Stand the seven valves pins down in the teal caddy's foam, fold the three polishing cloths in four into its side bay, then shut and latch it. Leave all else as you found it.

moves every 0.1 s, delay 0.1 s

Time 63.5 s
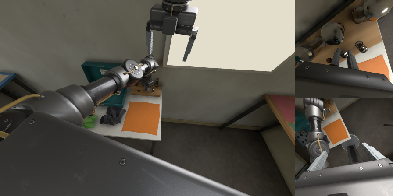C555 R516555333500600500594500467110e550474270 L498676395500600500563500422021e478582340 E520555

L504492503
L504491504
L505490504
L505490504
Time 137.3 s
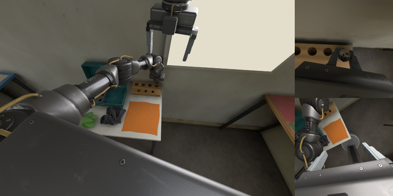C555 R516555333500600500594500467110e550474270 L520665411511591540597500474031e469581344 E520555

L500486500e492490504
L500487500e495490504
L499487499e493491504
L498487496e489493505
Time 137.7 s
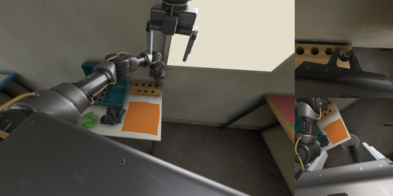C555 R516555333500600500594500467110e550474270 L520660411511591541597500474031e467577345 E520555

L496486491e481494506
L492487484e475494508
L488486479
L483487475500500500500
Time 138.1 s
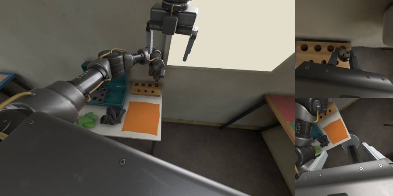C555 R516555333500600500594500467110e550474270 L518654406511591541597500474031e461575348 E520555

L481487473
L480490474
L480492477
L478495481
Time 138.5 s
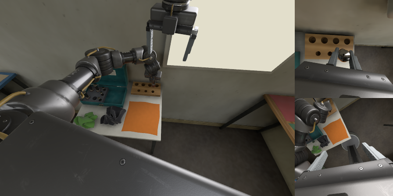C555 R516555333500600500594500467110e550474270 L511650396511591541597500474031e448574350 E520555

L476497484
L473498486500499500500
L470498488500498500500
L465497489
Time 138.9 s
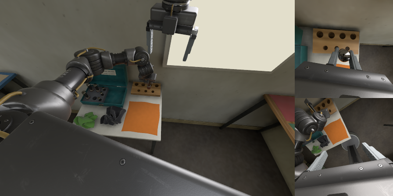C555 R516555333500600500594500467110e550474270 L501648390511590541597500475031e436575350 E520555

L462498490499498500500e464497496
L459498490499498500500e462495495
L458498491500497500500
L456498492500497500500
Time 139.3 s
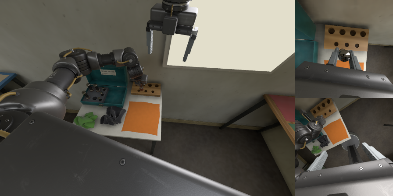C555 R516555333500600500594500467110e550473270 L486648386510591541597500477031e422574348 E520555

L454499492500497500500
L453499492500497500500
L453499493500497500500
L453499493
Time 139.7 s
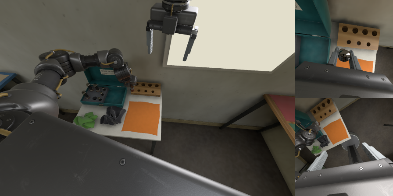C555 R516555333500600500594500467110e550474270 L469647383508590542598500482031e406573344 E520555

L453499493500498501500
L455499494500497500500e462489480
L457499494e464491478
L456499493500498500500e464490476
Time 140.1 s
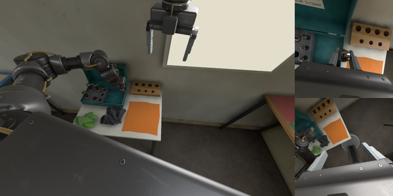C555 R516555333500600500594500467110e550474270 L450647380507590542599500485031e390571336 E520555

L454500492
L451500493500498500500
L449500493
L447500493500498500500
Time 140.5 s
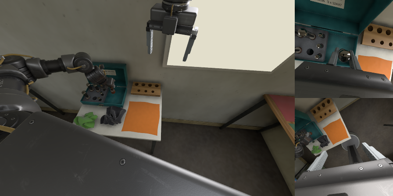C555 R516555333500600500594500467110e550474270 L432647377505591542599500487031e376567326 E520555

L448500493500498500500
L449500494500498500500
L452500494500498500500
L457500495
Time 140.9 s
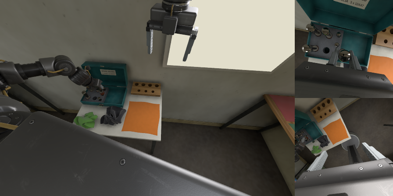C555 R516555333500600500594500467110e550474270 L412647375505591542599500490031e364562312 E520555

L463500496500499500500
L472500497
L480501499
L488503500
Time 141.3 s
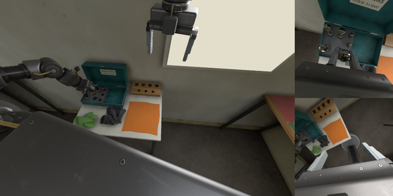C555 R516555333500600500594500467110e550474270 L398647373504591542600500491031e358558303 E520555

L492506500
L495511500
L497515501
L498517501
